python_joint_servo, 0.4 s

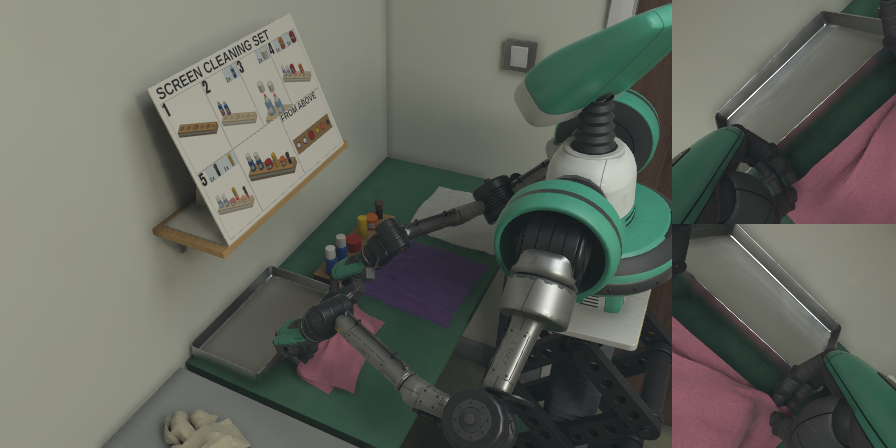R joints 47 0 -66 86 7 -85 60, 468 130 43, -2 0 -100, 99 13 -2, 0, tips 17 44 121, 24 59 124, 6 57 124, -10 43 56, -22 42 51. L joints 3 54 -8 112 44 -60 16, 472 323 42, -1 0 -100, -99 15 1, 0, tips 16 -44 121, 23 -58 125, 6 -55 124, -10 -43 56, -22 -42 51. Torso joints 282. Base. Camera -90 1070 1029, 43 -70 -57, -87 -49 -5
right.servo_j([0.812, 0.005, -1.156, 1.510, 0.129, -1.477, 1.046])
right.gripper.move(0.000)
right.move_thumb(0.017, 0.044, 0.121)
right.move_index(0.024, 0.059, 0.124)
right.move_middle(0.006, 0.057, 0.124)
right.move_ring(-0.010, 0.043, 0.056)
right.move_little(-0.022, 0.042, 0.051)
left.servo_j([0.060, 0.937, -0.137, 1.948, 0.769, -1.046, 0.272])
left.gripper.move(0.000)
left.move_thumb(0.016, -0.044, 0.121)
left.move_index(0.023, -0.058, 0.125)
left.move_middle(0.006, -0.055, 0.124)
left.move_ring(-0.010, -0.043, 0.056)
left.move_little(-0.022, -0.042, 0.051)
torso.move(0.282)
base.move(0.000, 0.000, 0.000)

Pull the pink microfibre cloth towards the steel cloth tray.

right.servo_j([0.816, -0.008, -1.151, 1.422, 0.127, -1.401, 1.033])
right.move_thumb(0.017, 0.056, 0.116)
right.move_index(0.022, 0.052, 0.122)
right.move_middle(0.006, 0.050, 0.120)
left.servo_j([0.135, 0.887, -0.201, 1.860, 0.743, -1.024, 0.238])
left.move_thumb(0.017, -0.056, 0.116)
left.move_index(0.022, -0.049, 0.122)
left.move_middle(0.005, -0.049, 0.121)
left.move_little(-0.021, -0.041, 0.051)
